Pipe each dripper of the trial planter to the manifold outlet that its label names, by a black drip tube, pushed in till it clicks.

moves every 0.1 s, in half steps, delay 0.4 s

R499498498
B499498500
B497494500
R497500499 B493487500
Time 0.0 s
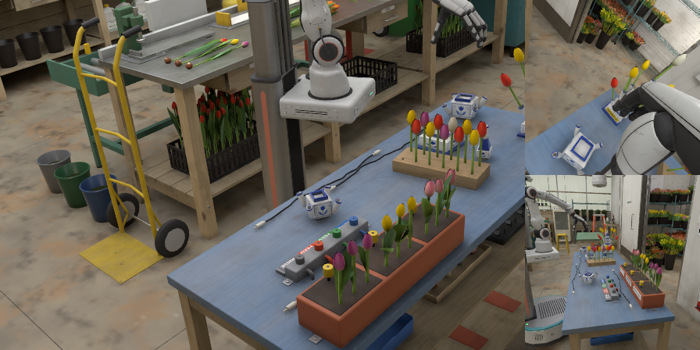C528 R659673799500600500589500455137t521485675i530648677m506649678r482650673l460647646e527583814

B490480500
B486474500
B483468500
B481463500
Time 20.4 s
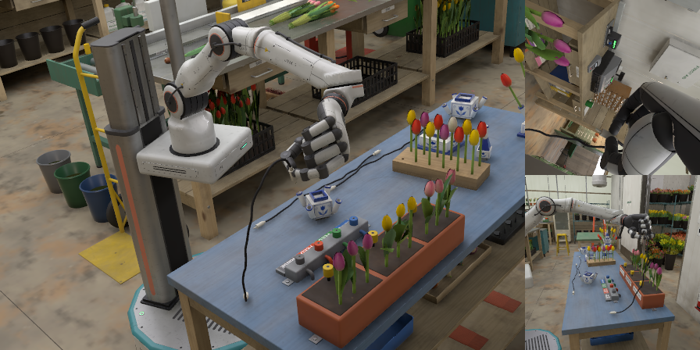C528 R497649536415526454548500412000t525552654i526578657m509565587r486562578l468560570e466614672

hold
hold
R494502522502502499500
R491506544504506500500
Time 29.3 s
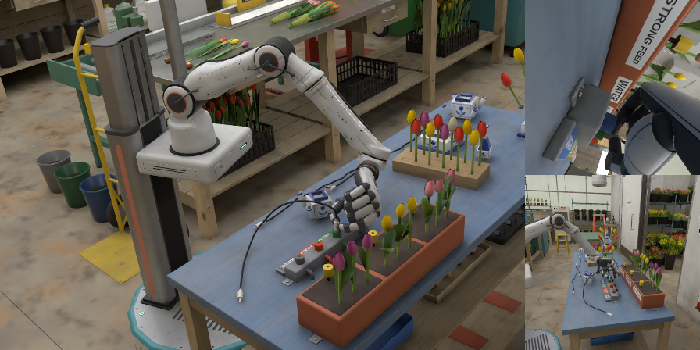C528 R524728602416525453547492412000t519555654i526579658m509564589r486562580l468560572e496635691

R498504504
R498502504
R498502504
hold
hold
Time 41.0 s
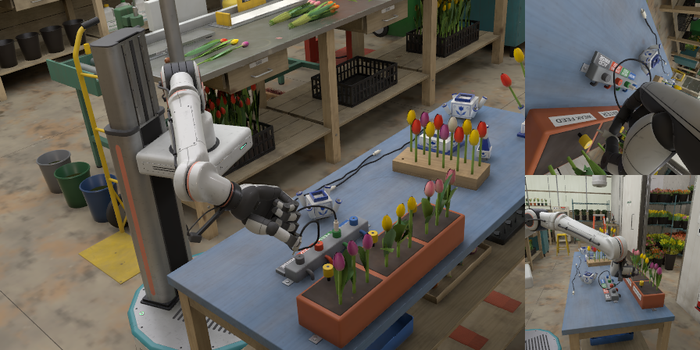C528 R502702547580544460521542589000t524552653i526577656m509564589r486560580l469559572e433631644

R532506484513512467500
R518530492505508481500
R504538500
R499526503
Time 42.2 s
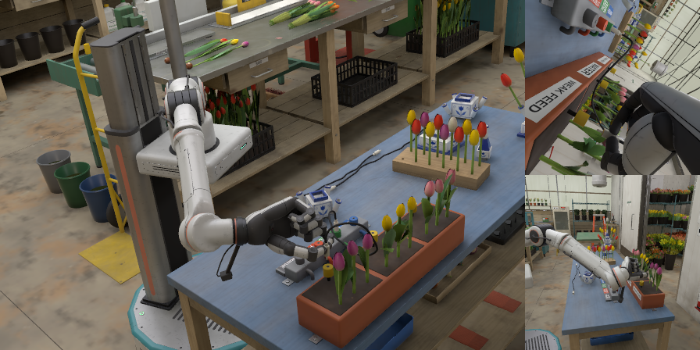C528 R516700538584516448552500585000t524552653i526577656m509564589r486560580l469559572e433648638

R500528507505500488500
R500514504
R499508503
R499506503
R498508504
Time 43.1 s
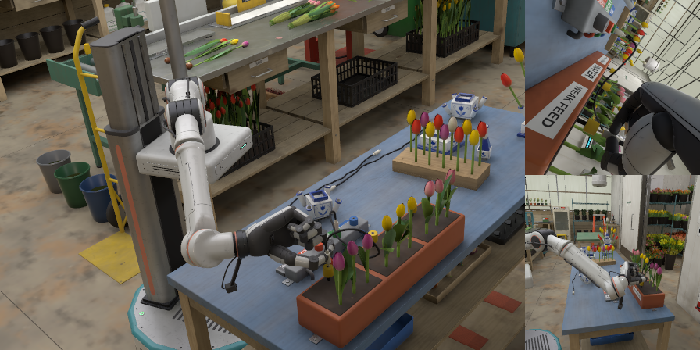C528 R517706539585511449552494585000t524552653i526577656m509564589r486560580l469559572e433654636

hold
R501506502
R500512500
R497518499
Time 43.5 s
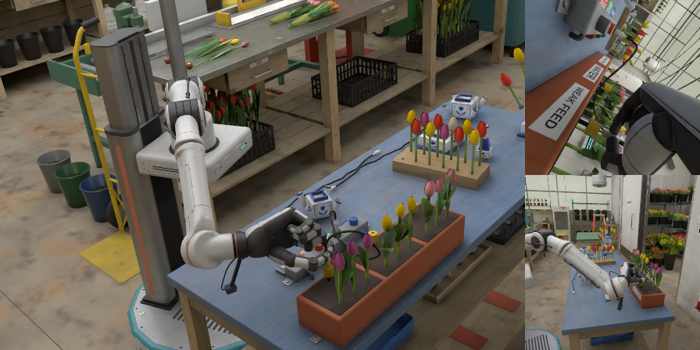C528 R516707539585511449552494585000t524552653i526577656m509564589r486561579l469559572e433654636

R497522499
R499524498
R498528497
R496532498
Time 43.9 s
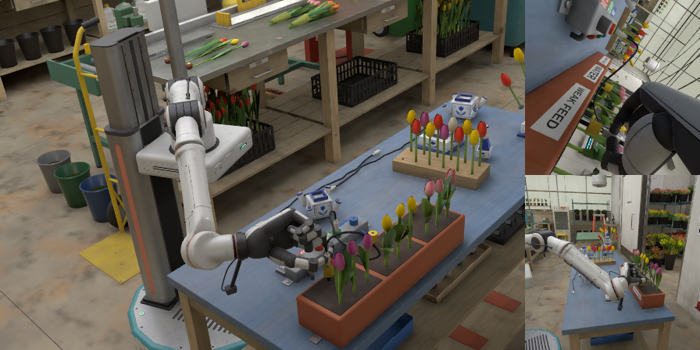C528 R516708539585511449552494585000t524553653i526578656m509564589r486561579l469559572e433655636

R498534497
R499534498
Rt506524485i506473482
R500520500
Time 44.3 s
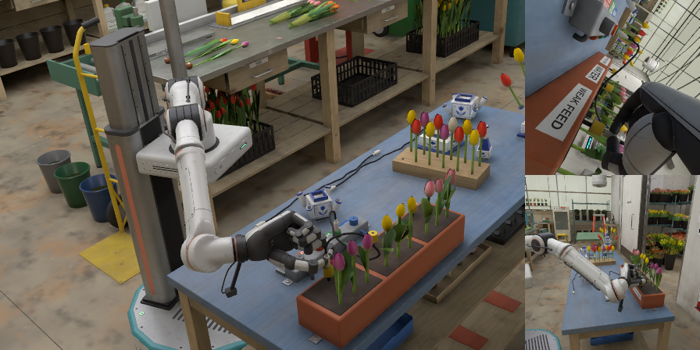C528 R516708538585510449552493585000t523554653i526579656m509564589r486561579l469559572e433658636

R501516502
R501514502
hold
hold
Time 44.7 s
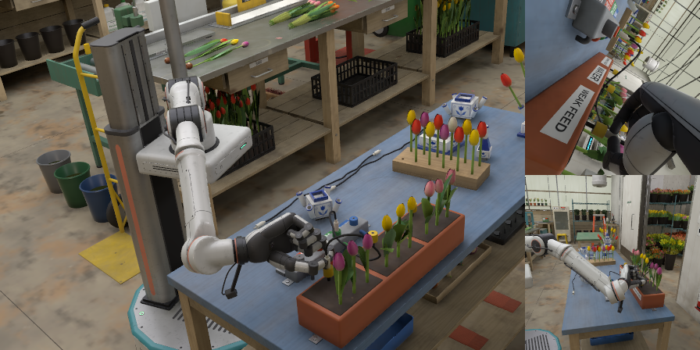C528 R516710538585511449552493585000t522554653i526579657m509564589r486561579l469559572e433659636

R499504503
R499494503
R499492503
hold
hold
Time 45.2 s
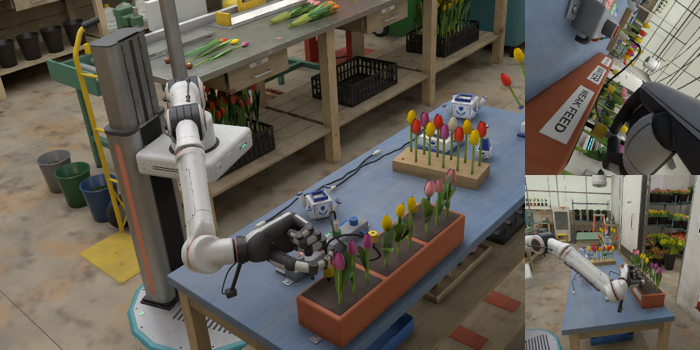C528 R516710538585511449552493585000t522554653i526579657m509564589r486561579l469559572e433658636

Rt503513493i503486492
Rt499500500i500499500
Rt499499500i499501500
Rt499499500i499502500
Rt500498500
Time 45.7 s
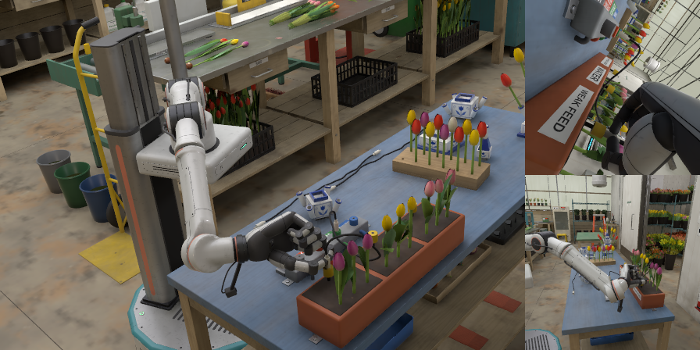C528 R516709539585511449552494585000t523554654i526578656m509564589r486561579l469559572e433656636

Rt500497500i500502500
Rt501491500i499509499m500498506r500498505l501498504
Rt501493500i498511499m500499508l500498504
Rt501496501i499506500m500500508r500496506l501497508
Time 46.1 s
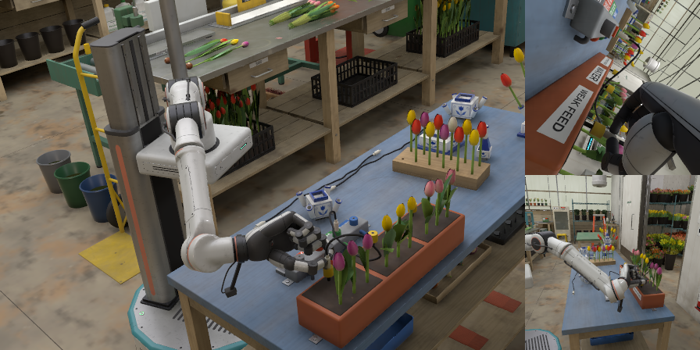C528 R516709539585511449552494585000t523552654i526581657m509564589r486561579l469559572e433656636

Rm500500508r500498507
R494498506i500499500m500499507r500499506l500500504
R485496511i500499500m500500503r500501505l500500503
R470490520m500500503r500500503
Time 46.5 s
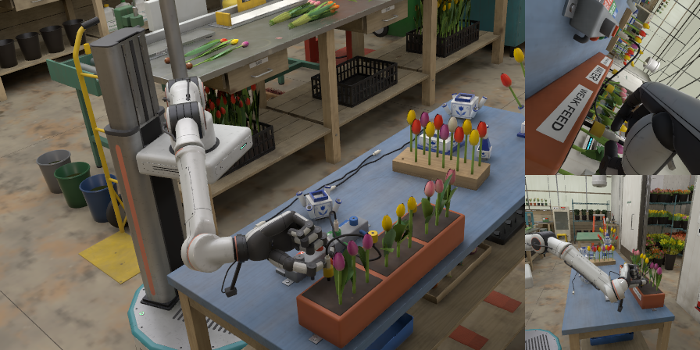C528 R516709538585511449552494585011t524544654i525589656m509562595r486559583l469557576e433656636

R453482527r500500503l501500502
R437478539
R425474551500498504500l501500501
R427476566501490513500
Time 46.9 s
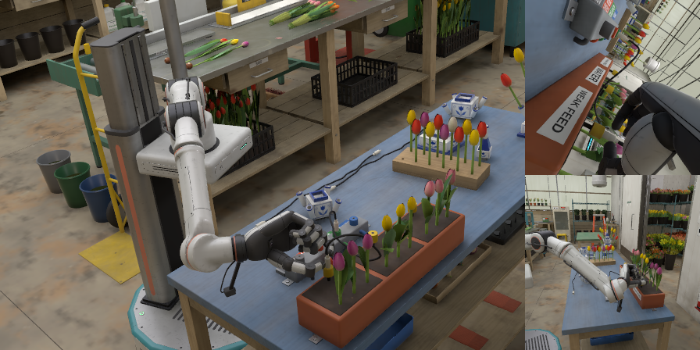C528 R515709539585511449552494585012t524543655i525590656m509562603r486557591l469556582e432654636

R441480581499480526500
R455488589498474536500
R469492590499470542500
R481498586501468546500
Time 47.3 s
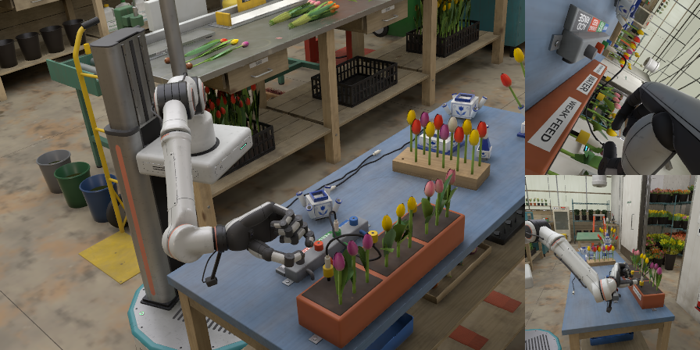C528 R502705547585511448553495585012t524543655i525590657m509562605r486557594l470556584e426640640

R488502586500466548500
R491504584499466549500
R491504584499466549500
R494504585499466549500
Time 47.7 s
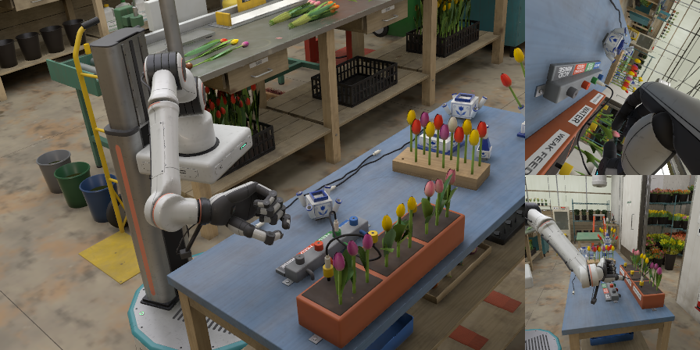C528 R492704566587531461539507592012t524543655i525590657m509562605r486557594l470556584e423622648

R494506585497466550500
R494508585498466552500
R494508585498466552500
R495510586496466553500
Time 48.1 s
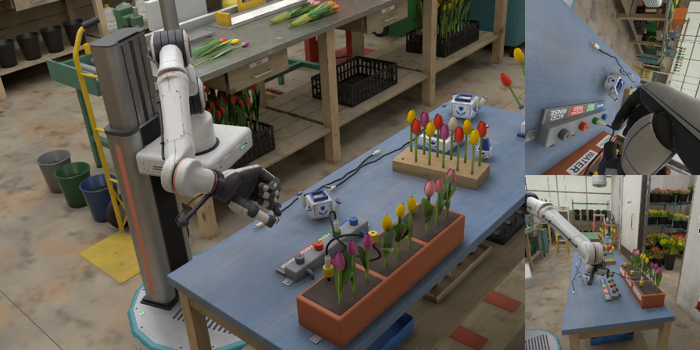C528 R489706586578560480512517598012t524543655i525590657m509562605r486557594l470556584e428611658

R494512589495464554500
R491518588494464552500
R489524588492464553500
R489536588492464553500
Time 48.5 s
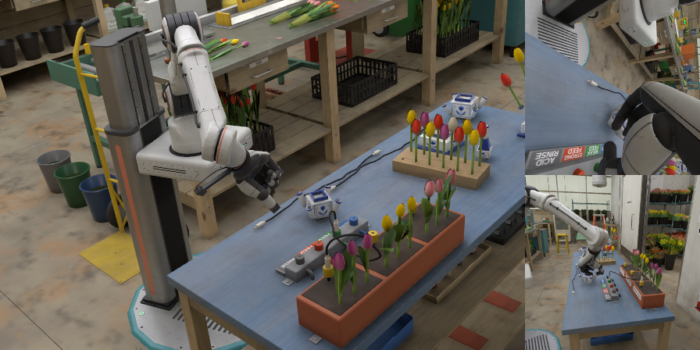C528 R486710604554584494481519596012t524543655i525590657m509562605r486557594l470556584e437603667

R490552587492464553500
R491572568493470543500
R492586542494480529500
R492582521497490515500
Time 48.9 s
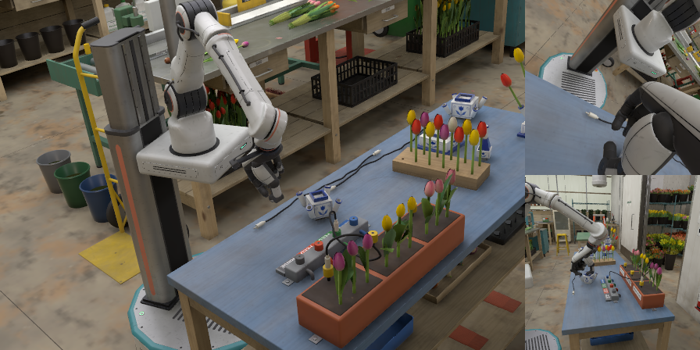C528 R483715623519598498451511587012t524543655i525590657m509562605r486557594l470556584e446598678

R496562509
R500536504
R502514503
R500500500501500497500
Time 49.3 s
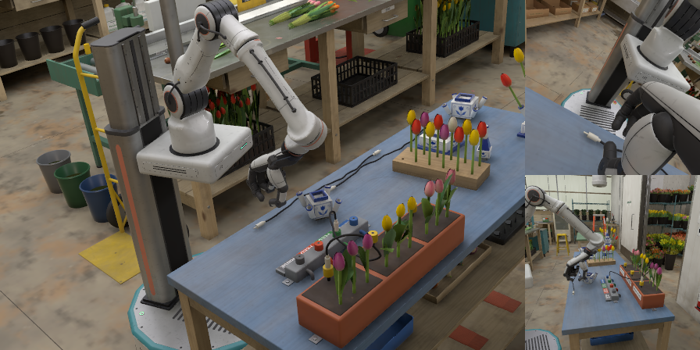C528 R479729637489599493432497573012t524543655i525590657m509562605r486557594l470556584e459603680

R498498501
hold
R489504502
R471516498
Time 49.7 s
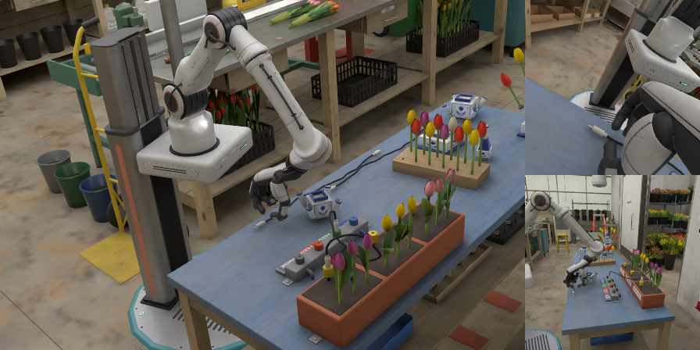C528 R479739638486599493431495572012t524543655i525590657m509562605r486557594l470556584e463607678

R464526498
R477526500
R489524502
R494520501
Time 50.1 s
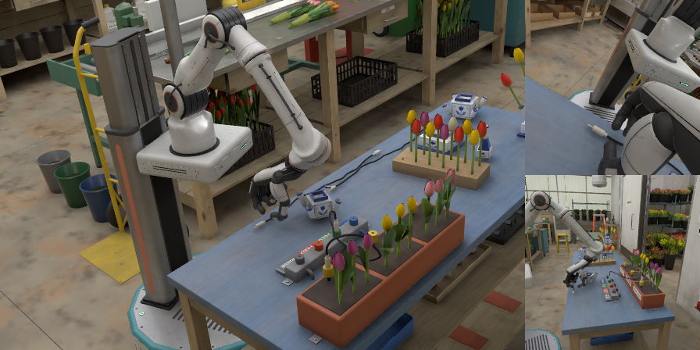C528 R479739638487599493431496572012t524543655i525590657m509562605r486557594l470556584e463607677

R497512499
hold
hold
hold
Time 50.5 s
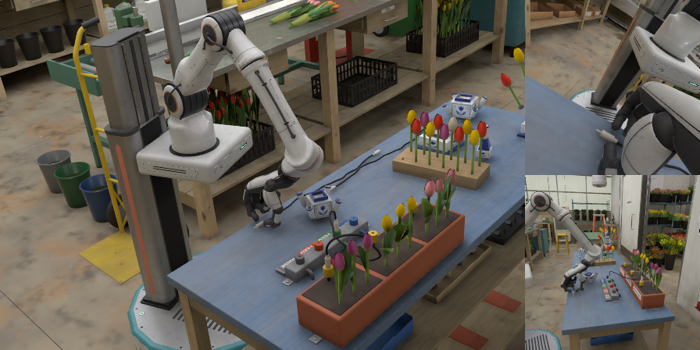C528 R473745638487599494431496573012t524543655i525590657m509562605r486557594l470556584e463608675

Rt500504501i500495500
R498500501
Ri500495500
Rt500502500i501495500
Rt500502500i501495500
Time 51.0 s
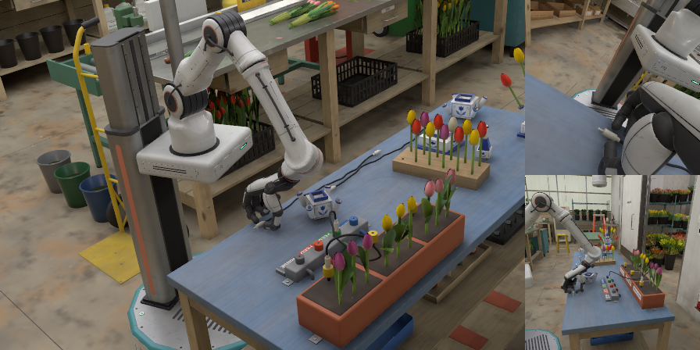C528 R473747638487599493431496572011t524544654i525590657m509562605r486557594l470556584e463609675

Rt500503500i501495500
Rt500503501i500495500
Rt500499500i500499499
Rt501508496i502490495m500500498r500500498l500500499
